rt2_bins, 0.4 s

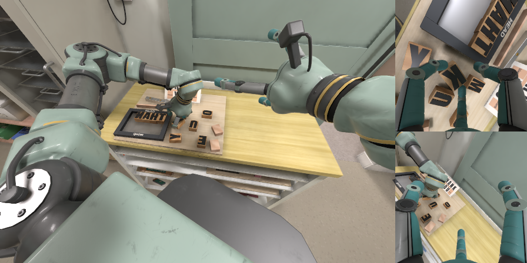R 414 81 379, 60 74 -29, 78 -63 0, 142, tips 0 -82 147, 71 41 147, -71 41 147. L 452 361 69, 4 39 -92, 8 92 39, 58, tips 0 35 147, 34 -17 147, -34 -17 147. Base. Camera 92 39 546, 55 32 -77, 50 -87 0

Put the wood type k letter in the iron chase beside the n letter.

0 128 128 128 128 128 128 0 128 128 128 128 128 128 128 128 128 127 141 145 127 128 75 150 128 128 128 127 125 128 130 125 128 128 128 128
